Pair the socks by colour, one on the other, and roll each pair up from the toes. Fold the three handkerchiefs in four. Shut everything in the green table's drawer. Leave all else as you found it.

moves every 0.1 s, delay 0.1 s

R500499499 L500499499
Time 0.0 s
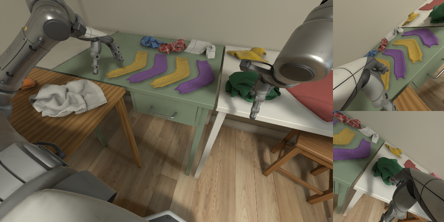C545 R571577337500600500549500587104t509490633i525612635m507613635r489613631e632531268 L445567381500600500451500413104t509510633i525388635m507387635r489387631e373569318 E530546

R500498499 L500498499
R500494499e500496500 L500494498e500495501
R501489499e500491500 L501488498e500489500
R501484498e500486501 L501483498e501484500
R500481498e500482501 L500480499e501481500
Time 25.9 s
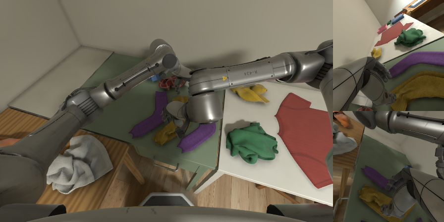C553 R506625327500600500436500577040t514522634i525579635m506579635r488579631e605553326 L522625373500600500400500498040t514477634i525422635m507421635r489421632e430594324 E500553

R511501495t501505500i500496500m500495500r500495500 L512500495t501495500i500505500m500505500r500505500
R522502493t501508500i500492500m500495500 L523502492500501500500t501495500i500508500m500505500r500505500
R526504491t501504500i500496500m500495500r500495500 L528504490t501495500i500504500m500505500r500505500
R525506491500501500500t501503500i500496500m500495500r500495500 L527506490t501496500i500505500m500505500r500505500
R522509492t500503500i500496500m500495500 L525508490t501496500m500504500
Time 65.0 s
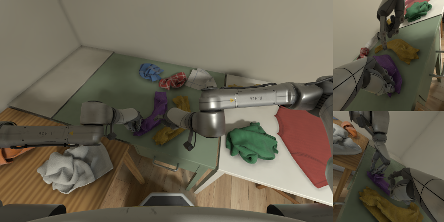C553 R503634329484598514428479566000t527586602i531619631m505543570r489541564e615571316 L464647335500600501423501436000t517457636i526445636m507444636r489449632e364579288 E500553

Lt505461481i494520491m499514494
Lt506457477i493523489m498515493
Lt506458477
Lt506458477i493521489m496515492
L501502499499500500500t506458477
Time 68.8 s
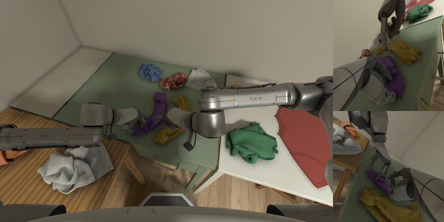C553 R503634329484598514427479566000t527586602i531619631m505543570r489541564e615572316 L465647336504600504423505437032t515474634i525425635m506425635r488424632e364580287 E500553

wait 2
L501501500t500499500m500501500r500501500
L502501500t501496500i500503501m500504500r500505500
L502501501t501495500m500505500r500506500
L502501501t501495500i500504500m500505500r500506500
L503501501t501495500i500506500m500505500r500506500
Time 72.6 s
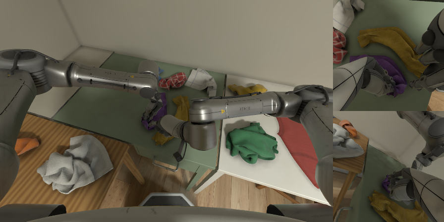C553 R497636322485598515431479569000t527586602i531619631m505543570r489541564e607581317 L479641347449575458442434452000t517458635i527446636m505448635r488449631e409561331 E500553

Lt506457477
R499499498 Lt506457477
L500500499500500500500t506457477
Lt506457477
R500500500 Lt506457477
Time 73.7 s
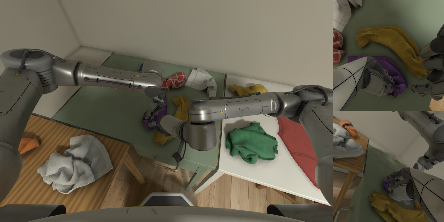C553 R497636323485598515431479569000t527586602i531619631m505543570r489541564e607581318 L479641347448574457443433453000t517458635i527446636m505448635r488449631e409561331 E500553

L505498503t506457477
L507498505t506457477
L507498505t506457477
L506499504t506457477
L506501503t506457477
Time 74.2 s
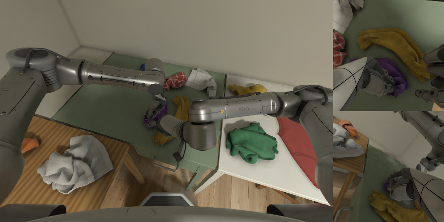C553 R497637323485598515431479569000t527586602i531619631m505543570r489541564e607581317 L482641350448574457443433453000t517458635i527446636m505448635r488449631e412561332 E500553

L505502503t506457477
L504504503t506457477
L502504502t506457477
L501502500t506457477
L500500499t506457477
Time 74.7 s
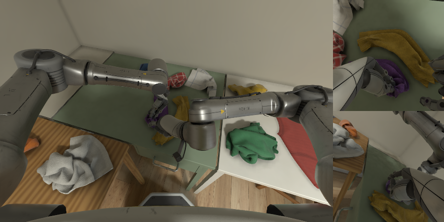C553 R497636323485598515431479569000t527586602i531619631m505543570r489541564e607581317 L484643351448574457443433453000t517458635i527446636m505448635r488449631e415563332 E500553

Lt506457477
Lt506457477
Lt506457477
Lt506457477
L499499499t506457477
Lt506457477
Lt506457477
Lt506457477
Lt506457477
Lt506457477
Lt506457477
Lt506457477
Lt506457477
Lt506457477
Lt506457477
Lt506457477
R499500500 Lt506457477
R499504507501500501500 Lt506457477
R498509514 Lt506457477
R499511516502500501500 Lt506457477
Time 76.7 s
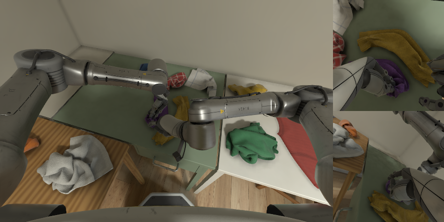C553 R497638325485598515431478569000t527586602i531619631m505543570r489541564e607582317 L484643352448574457443433453000t517458635i527446636m505448635r488449631e415563333 E500553

R500511515502500502500 Lt506457477
R502511511 Lt506457477
R503511508 Lt506457477
R503511506 Lt506457477
R502511504 Lt506457477
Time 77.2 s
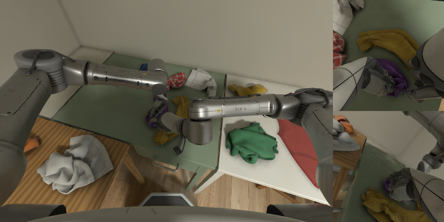C553 R497644332483597517432476569000t527586602i531619631m505543570r489541564e609583315 L484643351448574457443433453000t517458635i527446636m505448635r488449631e415563332 E500553

R501510503 Lt506457477
R501509502 Lt506457477
R501509501 Lt506457477
R501508500 Lt506457477
R500505499i499499500 Lt506457477
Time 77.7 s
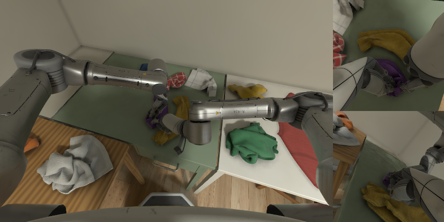C553 R498650333483597517432476569000t527586602i532619631m505543570r489541564e609586314 L484643351448574457443433453000t517458635i527446636m505448635r488449631e415563332 E500553

Lt506457477
Lt506457477
Lt506457477
Lt506458477i492523488
L499498499t504468484i494515492m501504496r500495501
Ri499498501 L499497499t500492494i498498498m502491499r500488501
L499496498t498512499i497484500m501481501r500485501
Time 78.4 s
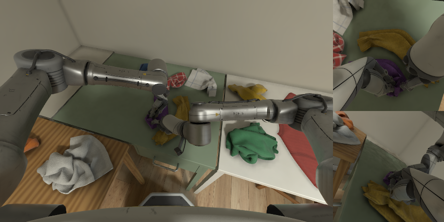C553 R498651333482597517432476569000t527586602i531619631m505543570r489541564e609586313 L483642351448574457443433453000t517456635i530446635m506446635r488446631e414563332 E500553

L499496498t497517500i495482501m500482501r500483500
Ri500498501 L499496498t497518502i498485500m500485501r500491499
L499496498t499507501i499493500m500491500r500495499
L499497499r500498500
Lt500499500m500498500
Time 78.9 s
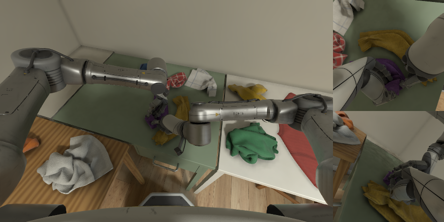C553 R498651333483597517432476569000t527586602i531619631m505543570r489541564e609586314 L483641351448574458443433453031t515472634i525427635m506424635r488428631e414562332 E500553

Li500499500
Lm500501500
Lm500502500
Lm500502501
L501496503i500501500m500503500
L503493507
L503491508
L501491506501500499500
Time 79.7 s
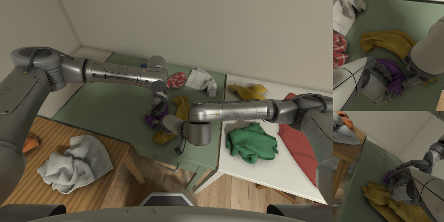C553 R498651333483597517432476569000t527586602i531619631m505543570r489541564e609586314 L484639353448574457443433453028t515472634i525427635m506427635r488427631e415560333 E500553

L497489502504500495500
L493487500508500490500
L490484499511500487500
L489483499512500486500
Ri500499500 L488484498511500486500
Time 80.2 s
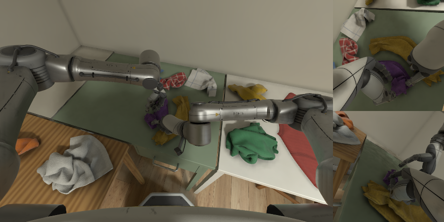C553 R498651333483597517432476569000t527586602i531618631m505543570r489541564e609586313 L482633355460586468434449445028t515472634i525427635m506427635r488427631e401558328 E500553

L488485498511500486500
L489488497511500487500
L491492495511500486500
L493496493511499486500e469512474
L494499492511499486500
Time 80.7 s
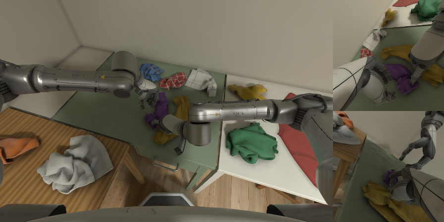C553 R498651333483597517432476569000t527586602i531619631m505543570r489541564e609586314 L478627355484598487425480438028t515472634i525427635m506427635r488427631e381562315 E500553

L494502489511499487500
L493504487511499486500
L492504486511499486500
L491506485512499486500
L491509484512499486500
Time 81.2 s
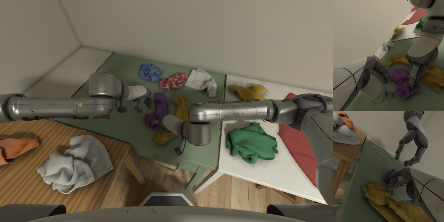C553 R498651333483597517432476569000t527586602i531618631m505543570r489541564e610586314 L475628350509599508425512435028t515472634i525427635m506427635r488427631e368575296 E500553

L491511483512499486500
L491513482512499487500
L491515482511499487500
L494511487507499491500
Ri499499500
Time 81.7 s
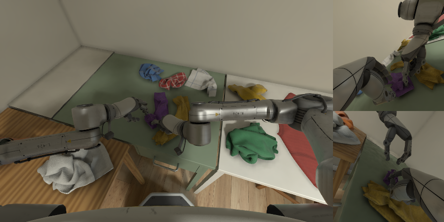C553 R498651334483597517432476569000t527586602i531618631m505543570r489541564e610586314 L471633342532591528432542440028t515472634i525427635m506427635r488427631e362594269 E500553

hold
L501501500
hold
hold
Ri500499501 L506504501499498501500
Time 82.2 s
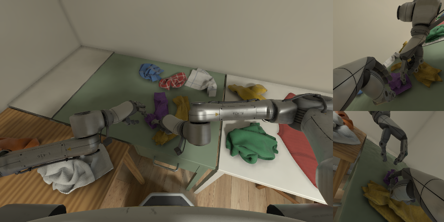C553 R498651334483597517432476569000t527586602i531618631m505543570r489541564e609586314 L471634342533590529433544440028t515472634i525427635m506427635r488427631e362595268 E500553

L511509504498495503500
L513510505497494504500
L511510504497494504500
L509510503497494503500
L507510502497494503500
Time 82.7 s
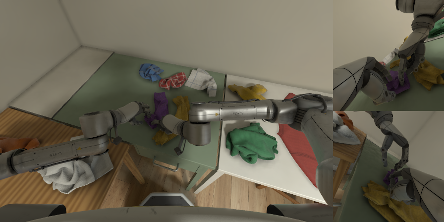C553 R498651334483597517432476569000t527586602i531618631m505543570r489541564e609586314 L475639344526593528437538432028t515472634i524427635m506427635r488427631e369603273 E500553

L504509502498496502500
Ri500500501 L503509502e505505504
L502510501
Ri500499500 L502509500
L501505499
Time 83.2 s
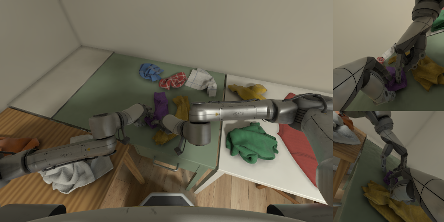C553 R498650334483597517432476569000t527586602i531619632m505543570r489541564e610586314 L477644345522594526439535429028t515472634i524427635m506427635r488427631e372606274 E500553

Ri501500499 L500502499
hold
Lm500500501
hold
Ri500499500 Li501501500
Ri499499500
hold
Lt500499500m500502499r500501500
Ri500500501 L501501500t501496500i500504500m500506499r500505500
L501501501501500500500t501495500i499505500r500505500
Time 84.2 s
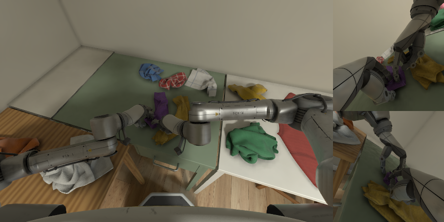C553 R498651334483597517432476569000t527586602i531619631m505543570r489541564e609586314 L477645345522594526439535429026t515470634i525428635m506428635r488427631e372606274 E500553

R501498499 L501500501501500499500i499505500m500505500r500505500
L501500500501500499500t501496500i500505500m500504500r500505500
R501497499 L502500500501500499500t501496500i500505500m500504500r500505500
R501497498 L502500501501500499500t501496500i500505500m500505500r500505500
R502495497 L502500501501500499500t501496500i500506500m500505500r500505500
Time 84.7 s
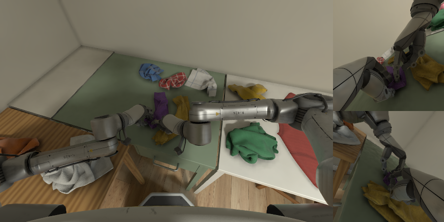C553 R498650334483597517432476569000t527586602i531619631m505543570r489541564e610585314 L478645346524593528440537429012t516463634i525435636m506435635r488436632e373608273 E500553

R503493496 L501500501502500499500t501496500i500506500m500505500r500506500
R505489494 L501500501t501496500i500507500m500505500r500506500
R506487492 L502500500501500499500t501495500i500507499m500506499r500506500
R508484491 L502501501501500499500t501495500i500508498m500506499r500506500
R509482491 L502501501501500499500t501494499i499507498m500506499
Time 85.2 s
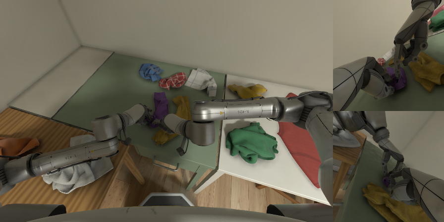C553 R501645331483597517432476569000t527586602i531619632m505543570r489541564e613582314 L479645347526592530440540430002t517460635i526443636m506442636r488445632e374610271 E500553

R507487493 Lt501497499i499503499m500506500
Li499501500m500506500
Lt502483495i498508497m500504497
Lt504468487i496516493m499508494
Lt506457478i494523488m499512492
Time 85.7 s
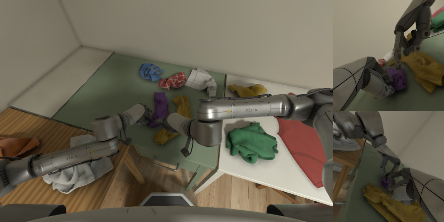C553 R503641329483597517432476569000t527586602i531619632m505543570r489541564e615580313 L479645348527591531441541431000t517460635i525445636m507444636r488448632e374610271 E500553

R500499499 Lt506458478
Lt506459478
Lt506459478m496512494
Lt506459478
Lt506459478
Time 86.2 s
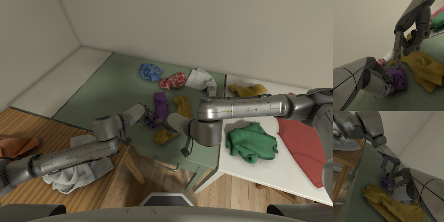C553 R503641329483597517432476569000t527586602i531619632m505543570r489541564e615580313 L479645348527591531441541431000t517458635i526444636m508444636r488448632e374610271 E500553

Lt506459478
Lt506459478
R502499499 L502496501496500504500t506459478
R503498499 L503492502491500508500t506459478
R504497500 L504489504488500511500t506459478
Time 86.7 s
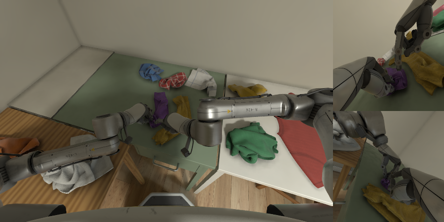C553 R503641329483597517432476569000t527586602i531619632m505543570r489541564e615580313 L479644348522594525439533428000t517457635i526444636m506445635r488448632e374606278 E500553

R505497500 L505489504487500511500t505459478
R505496499 L504489504487500511500t505460478
R505496498 L504489504487500511500t505460478
R506496498 L505490505487500511500t505460478
R506496499 L507491506487500511500t505459478
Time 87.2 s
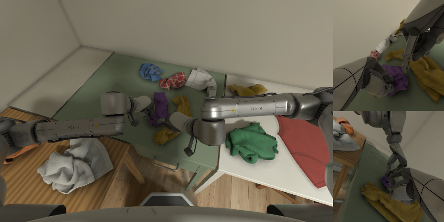C553 R506639329483597517432476569000t527586602i531619632m505543570r489541564e618577312 L481639350502600502435503424000t517457635i526444636m506446635r488448632e379591300 E500553

R505496499 L508492507487500511500t505460478
R505497499 L508493508488500511500t505460478e525473536
R504497499 L509494509488500511500t505460478
R503497499 L509494510488500511500t505460478
L506496506492500507500t505460478
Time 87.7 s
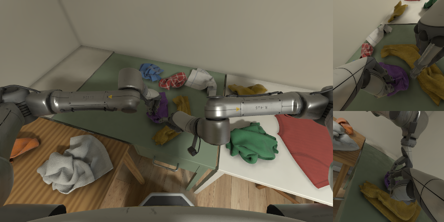C553 R508638329483597517432476569000t527586602i531619632m505543570r489541564e620575311 L484636353482596479438472427000t517457635i526444636m506446635r488448632e392578318 E500553

Lt505460479
L500498499500500500500t505460479
Lt505460478
Lt505460478
L500500500t505460478
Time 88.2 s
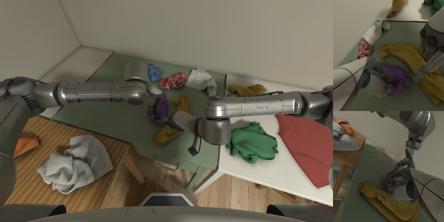C553 R508637329483597517432476569000t527586602i531619632m505543570r489541564e620575311 L485636354480595477438469427000t517457635i526444636m506446635r488448632e394577320 E500553

R501499501500499500500 L502501503496499503500t505460478
R502499502 L504501507491497507500t505460478
R503499504500498500500 L507501509489496509500t505460479
R504499505500497500500 L507501510489496509500t505460479
R504499506500496500500 L506501509490496508500t505460478
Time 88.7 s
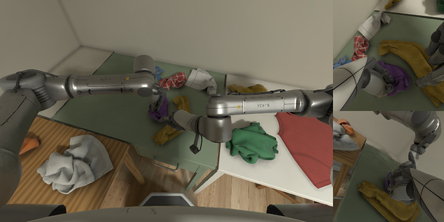C553 R509637330482597516430476567000t527586602i531619632m505543570r489541564e621572311 L486637357471588462447452430000t517457635i526444636m506446635r488448632e404573326 E500553

R503499506500496500500 L506502508490496508500t505460478
R503499505500496500500 L505503507490497508500t505460479
R503499506500496500500 L505504507490497508500t505460479
R503498506500496500500 L504506507490496507500t505460479
R503498505500497500500 L504507507490496507500t505460478
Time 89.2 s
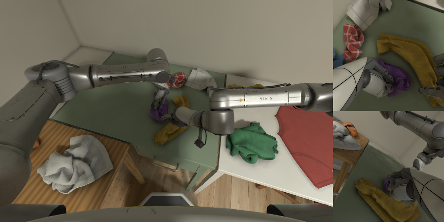C553 R511637334481597515425476561000t527586602i531619632m505543570r489541564e622566311 L489639361463573443459432439000t517457635i526444636m506446635r488448632e419572332 E500553

R503499504500498500500 L503508506490496507500t505460478
R502499503500498500500 L503509506490497506500t505460479
R501499502500498500500 L502506503494498504500t505460479
Lt505460479
Lt505460479
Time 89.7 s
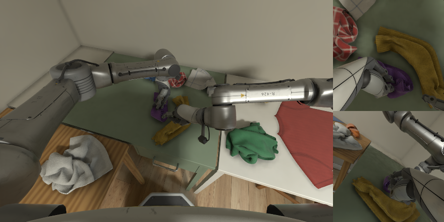C553 R512637336481597514423476559000t527586602i531619632m505543570r489541564e623563311 L490642363460561432469421447000t517457635i526444636m506446635r488448632e431573333 E500553

Lt505460479
Lt505460478
Lt505460478
Lt505460479
R498500498 Lt505460479
Lt505460478
Lt505460478
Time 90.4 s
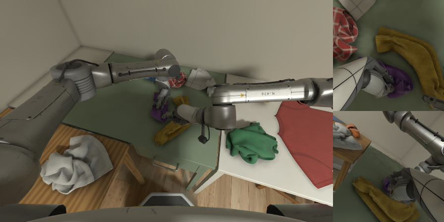C553 R512637335481597514423476559000t527586602i531619632m505543570r489541564e623563311 L490642363460562432469421447000t517457635i526444636m506446635r488448632e431573333 E500553

Lt505460479
Lt505460479
Lt505460478
Lt505460478
Lt505460479
Lt505460479
R497499503 Lt505460478
R494500510500499500500 Lt505460478
R491501515 Lt505460479
R491502516500499500500 Lt505460479
R492502514501498500500 Lt505460478
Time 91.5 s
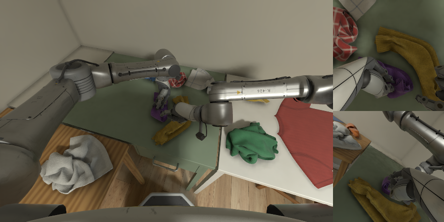C553 R509638340480597514422476558000t527586602i531619632m505543570r489541564e619562315 L490642363460562432469421447000t517457635i526444636m506445635r488448632e431573333 E500553

R494503511 Lt505460478
R496504508500499500500 Lt505460478
R498506507 Lt505460479
R498509506 Lt505460479
R499512504 Lt505460478
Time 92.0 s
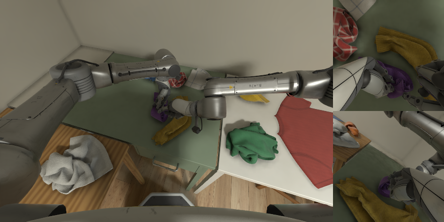C553 R507641346480597514421476556000t527586602i531619632m505543570r489541564e616562317 L490642363460562432469421447000t517457635i526444636m506445635r488448632e431573333 E500553

R499514503 Lt505460478
R499516501 Lt505460478
R499515500 Lt505460479
Ri500500499 Lt505460478
Lt505460478
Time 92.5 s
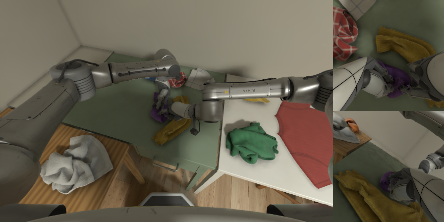C553 R507648348480597514421476556000t527586602i531619631m505543570r489541564e615567317 L490642363460562432469421447000t517457635i526444636m506445635r488448632e431573333 E500553

R500500499 Lt505460478
Lt505460478
Lt505460478
Ri499499501 Lt505460478
Lt505460479
Ri499498501 L499498499t504468485i495518492m500506496r500496500
L499497498t500490495i498499499m500494499r500492500
Ri499498501 L499496498t498511499i500486500m500487499r500481500
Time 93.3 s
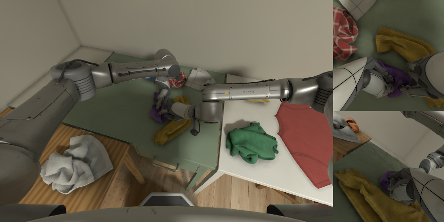C553 R507648348480597514421475556000t527586602i531619631m505543570r489541564e615568317 L490641363460562432469421447000t517457635i525442637m506445635r488446632e430572333 E500553

L499495498t497516500i500488499m500486500r500486500
L499495499t497518501i500486498m500485501r500491499
L499496499t499508500i500494499m500493501r500495500
L499497499t500501500i500498500
Lm500501500
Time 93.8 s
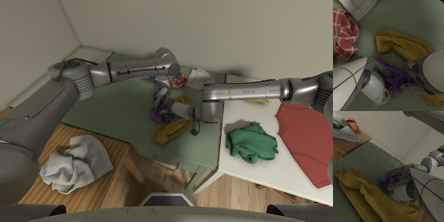C553 R507648348480597514421476556000t527586602i531618631m505543570r489541564e615567317 L490640362460562432469421447030t515472634i525426635m506426635r488428631e430572333 E500553

hold
hold
hold
Ri501500500
hold
hold
hold
hold
Ri500500499
hold
Ri499500500
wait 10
Ri501500500
hold
hold
hold
hold
Ri499500500
hold
hold
hold
hold
hold
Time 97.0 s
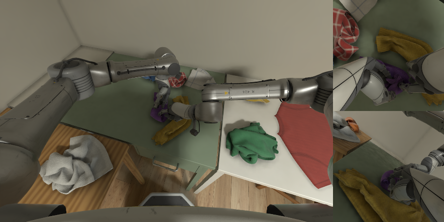C553 R507648348480597514421476556000t527586602i531618632m505543570r489541564e615567317 L490639363460562432469421447028t515471634i525427635m506427635r488427632e430572333 E500553

Ri500499501
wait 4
L502498505
L505496511
Ri500500499 L506494512
L504493510
L502491506503499498500
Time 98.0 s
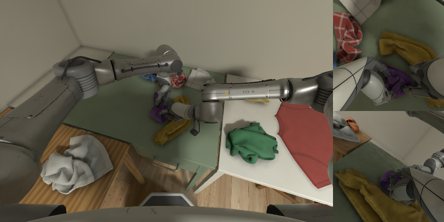C553 R507648348480597514421476556000t527586602i531618631m505543570r489541564e615567317 L492638367460561432469421447028t515471634i525427635m506427635r488427632e435570334 E500553

L500488504506499496500
L498486502507499496500
L498485501507499496500
L499489500
Ri500500501
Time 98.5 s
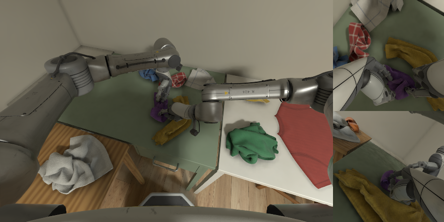C553 R507648348480597514421476556000t527586602i531619631m505543570r489541564e615567317 L493632369465570438465429439028t515471634i525427635m506427635r488427632e428567334 E500553

L500499499500500500500
hold
hold
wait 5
Ri500499499
hold
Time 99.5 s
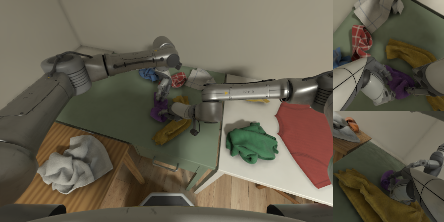C553 R507648348480597514421476556000t527586602i531618631m505543570r489541564e615567317 L493632369465571438465429439028t515471634i525427635m506427635r488427632e428567334 E500553

hold
hold
hold
Ri500500501
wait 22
Ri500500499
hold
hold
L499499498501499500500t500501500m500499500r500499500
Ri500500501 L498501496503497499500t499504500i500496500m500496500r500495500e493499499
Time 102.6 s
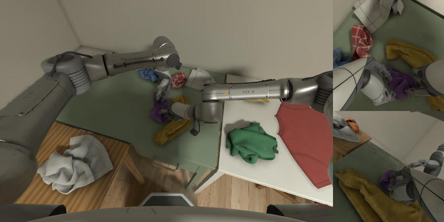C553 R507648348480597514421476556000t527586602i531619630m505543570r489541564e615567317 L493632369465571439465429438028t515471634i525427635m506427635r488427632e428567334 E500553

L496503494505494498500t499508500i500492500m500492500r500492500
L495504494505492497500
L496504494505492497500
L497505495506492497500
L498507496506493497500
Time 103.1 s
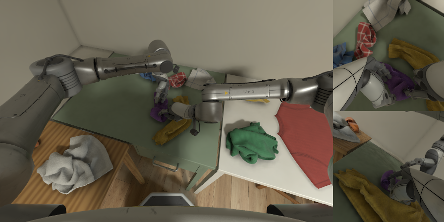C553 R507648348480597514421476556000t527586602i531619631m505543570r489541564e615567317 L492634367476578442471437428044t514479634i525419635m506419635r488419632e419569332 E500553

L497508497503495498500
L498510498
L499511499
L500511498
L500506498
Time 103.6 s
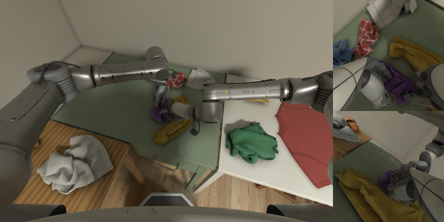C553 R507648348480597514421476556000t527586602i531619631m505543570r489541564e615567317 L491640367480580443473440425044t514479634i525419635m506419635r488419632e417573331 E500553

hold
Ri500499500
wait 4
L499500496
L498500494m500501500
L497499492
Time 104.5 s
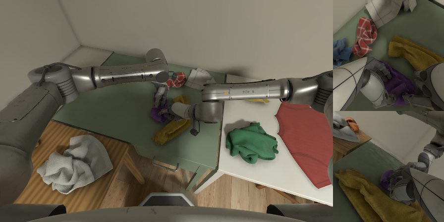C553 R507648348480597514421476556000t527586602i531618631m505543570r489541564e615567317 L491641366480580443473440425044t514479634i525419635m506419635r488419632e417574330 E500553

L497499492
L497499492
Ri500501500 L497499492m500499500
L497500492
L497500493i500501500
